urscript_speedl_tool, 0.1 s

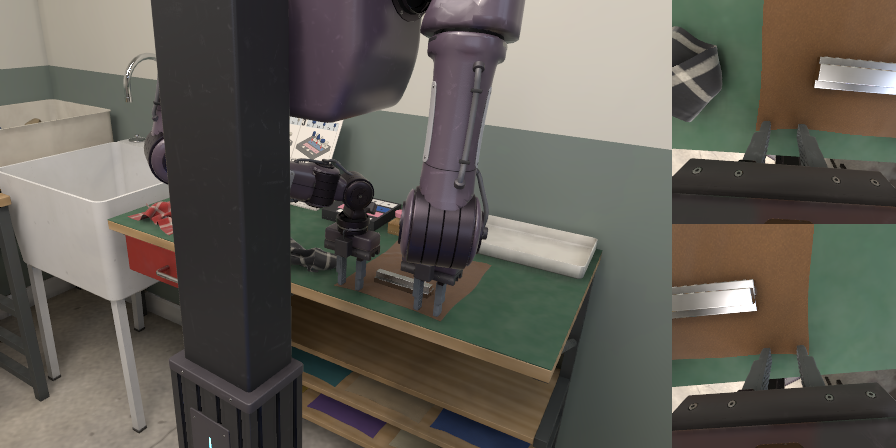R 197 564 949, 0 100 0, 84 0 -54, 32. L 45 565 1049, 0 100 0, 84 0 -55, 33. Base. Camera 1404, 1 38 92, 100 -2 0

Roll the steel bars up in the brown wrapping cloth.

speedl(in_tool([0.003, -0.002, 0.026, 0.00, 0.00, 0.00]), a=5) # right
rq_move(182) # right
speedl(in_tool([0.008, -0.003, 0.019, 0.00, 0.00, 0.00]), a=5) # left
rq_move(178) # left
set_base([0.000, 0.000, 0.00])
